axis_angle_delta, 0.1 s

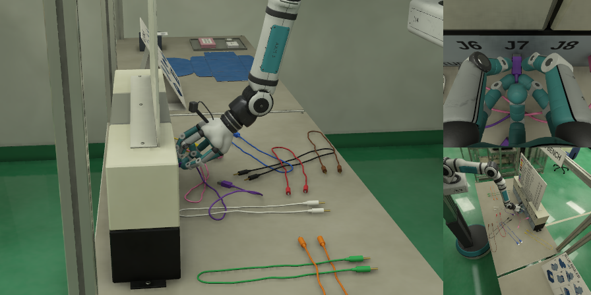R 703 -187 66, 76 0 -65, -53 -59 -62, 21, tips 0 -25 147, 23 -8 147, 4 8 145, 13 -17 93, -11 -2 145. Base. Camera 814 1446 716, -12 -93 -35, -99 13 0

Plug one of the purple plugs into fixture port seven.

position: 0.8 0.0 0.4; rotation: -0.07 -1.00 0.07 0.5; gripper: 1.8; index: 0.0 0.0 0.0; middle: -0.7 -1.2 -0.8; ring: 0.0 0.0 0.0; little: 1.3 0.4 -0.8
base: 0.0 0.0 0.0
